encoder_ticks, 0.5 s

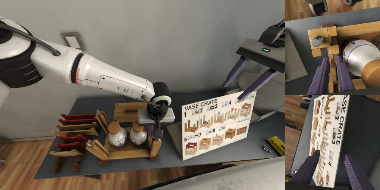R joints 147 82 -122 112 106 -110 -63, 340 -420 327, 0 0 -100, 100 6 0, 60. L joints 108 -11 -115 94 -73 62 89, 325 -104 123, 0 0 -100, 14 99 0, 18. Torso joints 390. Base. Head -12 46. Camera 149 -17 580, 68 -15 -72, -21 -98 0
3725,2986,657,3325,3256,794,1333,60,3272,1921,743,3119,1221,2752,3063,18,390,0,0,2048,1911,2572

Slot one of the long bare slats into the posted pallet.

3725,2986,657,3325,3256,795,1333,60,3367,1969,861,3122,1315,2870,3028,18,390,0,0,2048,1910,2572
